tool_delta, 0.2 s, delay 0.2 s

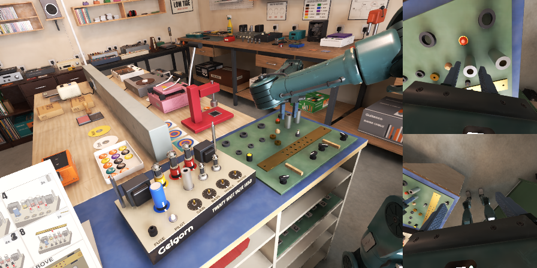R 720 218 822, 0 100 0, 98 0 -21, 110. L 327 474 868, 0 100 0, 100 0 7, 42. Base. Camera 542, -6 52 85, 99 12 0

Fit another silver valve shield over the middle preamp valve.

R500500500 L500500510500500500500 B500500500
